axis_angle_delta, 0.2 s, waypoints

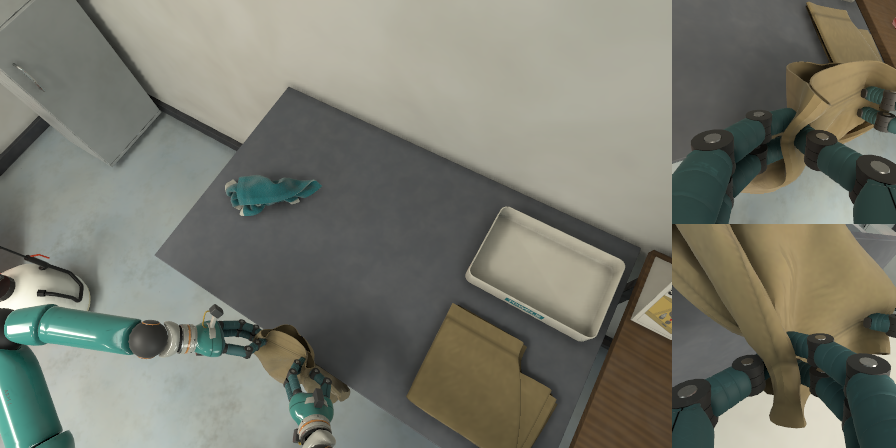R 507 -22 194, 49 60 -63, -37 80 48, 0, tips 0 -10 143, 12 6 146, -12 8 147. L 504 105 193, 49 -61 -62, -38 -79 48, 0, tips 0 12 145, 12 1 145, -12 -1 146. Base. Camera 534 -203 1170, 28 29 -92, 53 -84 -10

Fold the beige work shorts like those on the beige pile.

right position: 1.0 0.0 -2.0; rotation: 0.10 0.99 -0.08 3.0; thumb: 0.0 2.5 -1.5; index: 0.0 -2.3 -1.3; middle: 0.0 -2.4 -1.4
left position: 1.0 0.3 -2.0; rotation: 0.05 -0.99 0.13 1.7; thumb: 0.0 -3.1 -1.9; index: 0.0 2.1 -1.3; middle: 0.0 2.1 -1.3
base: 0.0 0.0 0.0
